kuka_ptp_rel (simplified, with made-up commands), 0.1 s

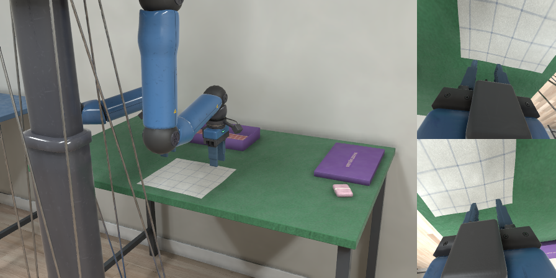R joints 0 -12 114 0 -100 -90, 368 -216 59, 4 0 -100, 100 -1 4, 42. L joints -39 1 101 -2 -100 -51, 371 -16 60, 4 0 -100, -100 1 -4, 41. Torso joints 749. Base. Camera -942 -894 667, 83 45 -34, 47 -88 -2

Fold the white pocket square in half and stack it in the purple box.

R: PTP_REL {A1 0.78, A2 -1.80, A3 1.15, A4 -0.02, A5 0.15, A6 -0.77}
L: PTP_REL {A1 -1.56, A2 -0.96, A3 0.75, A4 0.31, A5 -0.15, A6 1.62}
